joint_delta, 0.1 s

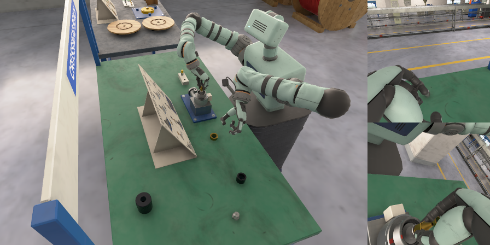R joints 122 55 -87 102 -58 77 97, 425 -16 157, 1 -1 -100, -54 84 -1, 3, tips 13 28 104, 13 50 105, 6 38 53. L joints 158 89 -123 133 -154 132 -57, 474 343 239, 66 9 -74, 13 -99 0, 20, tips 14 -17 90, 14 -62 91, 5 -37 62. Torso joints 154. Base. Camera 799 833 849, -22 -67 -71, -95 30 1

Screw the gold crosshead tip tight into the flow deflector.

R538564461604469307835497t503517494i503483493m500500500 L499499500499500500500501t500500500m500500500 B500500500
